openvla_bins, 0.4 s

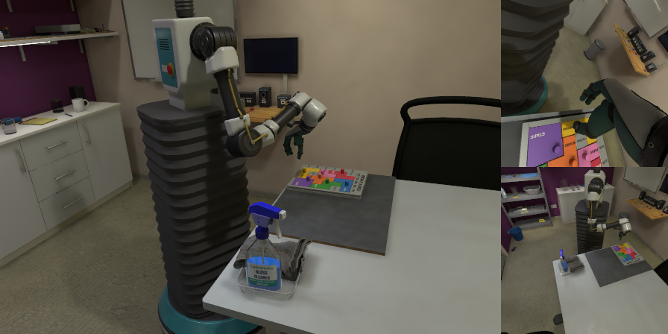R 181 -53 1500, 6 92 39, -55 -30 78, 43, tips 15 18 124, 24 76 125, 7 76 125, -10 40 66, -21 39 60. Base. Camera 664, -5 -92 -38

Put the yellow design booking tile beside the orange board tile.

126 125 126 128 128 128 114 128 128 128 128 128 128 128 128 128 128 128 128 128 128 128 128 128 128
